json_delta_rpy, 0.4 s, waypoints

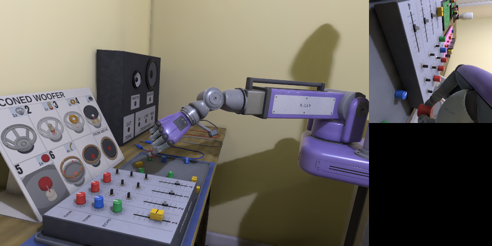R 533 504 92, 71 12 -70, -18 98 -1, 0, tips 16 36 122, 16 62 122, 7 32 70, -8 28 64, -17 31 56. Camera 172 1071 332, 42 -88 -22, -89 -44 7

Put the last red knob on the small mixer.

{"arm": {"position": {"x": 16.3, "y": 35.2, "z": 3.6}, "rotation": {"roll": 0.9, "pitch": 0.0, "yaw": 27.7}, "thumb": {"thumb_x": 2.0, "thumb_y": 19.0, "thumb_z": -8.0}, "index": {"index_x": 2.5, "index_y": -17.6, "index_z": -5.1}, "middle": {"middle_x": 0.0, "middle_y": 0.3, "middle_z": 0.3}, "ring": {"ring_x": -0.2, "ring_y": 0.1, "ring_z": -1.7}, "little": {"little_x": 0.5, "little_y": -0.3, "little_z": 1.3}}}
